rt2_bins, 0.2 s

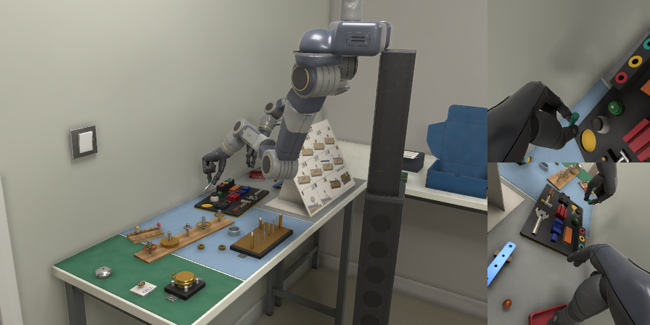R 425 -382 88, 0 0 -100, 33 94 1, 95, tips 15 -8 124, 24 102 125, 6 102 125, -10 40 66, -21 39 59. L 507 -73 91, 8 27 -96, -97 25 -1, 0, tips 15 -38 124, 16 -56 125, 7 -45 63, -10 -42 56, -22 -42 51. Base. Camera -159 1393 666, 33 -90 -30, -94 -35 2

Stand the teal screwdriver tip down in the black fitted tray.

0 128 127 128 128 128 128 2 128 128 128 128 128 128 128 128 128 128 128 128 128 128 128 128 116 131 100 135 136 255 128 128 128 128 128 128 128 128 128 128 128 128 128 128 128 128 128 128
